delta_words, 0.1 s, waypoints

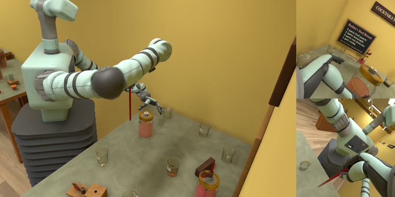R -54 417 803, -8 100 -1, -94 -7 34, 0, tips 12 34 104, 20 47 105, 5 41 104. L 41 661 981, -20 24 -95, -98 0 20, 81, tips 13 20 98, 17 -96 101, 4 -100 99. Camera 759, 2 51 86, 100 -5 0

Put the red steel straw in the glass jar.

R right 40 up 10 away 70 ccw 8t501507498i499495498m500499499 L up 1 near 1 tipaway 0t500500500i500497497m500500501
